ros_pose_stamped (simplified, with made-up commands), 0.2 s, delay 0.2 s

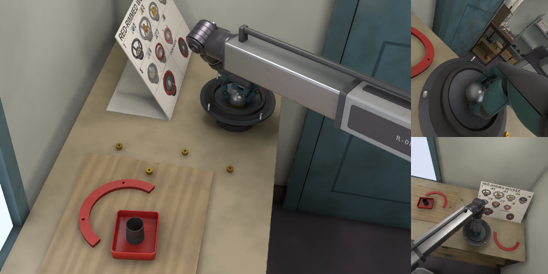R 676 -325 94, 0 -1 -100, -93 -37 1, 43, tips 14 17 122, 25 75 123, 7 76 123, -7 29 64, -17 31 56. Base. Camera 383 818 1059, 23 -68 -70, -92 -37 7
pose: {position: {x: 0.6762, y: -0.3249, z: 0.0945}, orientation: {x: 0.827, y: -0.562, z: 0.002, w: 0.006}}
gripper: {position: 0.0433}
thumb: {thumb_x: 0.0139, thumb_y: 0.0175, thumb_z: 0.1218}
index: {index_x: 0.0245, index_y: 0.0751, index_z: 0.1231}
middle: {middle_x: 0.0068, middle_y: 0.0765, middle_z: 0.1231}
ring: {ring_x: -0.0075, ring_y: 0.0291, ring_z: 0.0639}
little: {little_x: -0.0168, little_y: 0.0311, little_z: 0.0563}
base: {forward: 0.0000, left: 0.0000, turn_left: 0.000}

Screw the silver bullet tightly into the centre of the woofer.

pose: {position: {x: 0.6766, y: -0.3246, z: 0.0946}, orientation: {x: 0.819, y: -0.574, z: -0.001, w: 0.004}}
gripper: {position: 0.0469}
thumb: {thumb_x: 0.0145, thumb_y: 0.0156, thumb_z: 0.1220}
index: {index_x: 0.0249, index_y: 0.0777, index_z: 0.1232}
middle: {middle_x: 0.0068, middle_y: 0.0783, middle_z: 0.1223}
ring: {ring_x: -0.0080, ring_y: 0.0291, ring_z: 0.0644}
little: {little_x: -0.0166, little_y: 0.0312, little_z: 0.0575}
base: {forward: 0.0002, left: 0.0000, turn_left: 0.000}
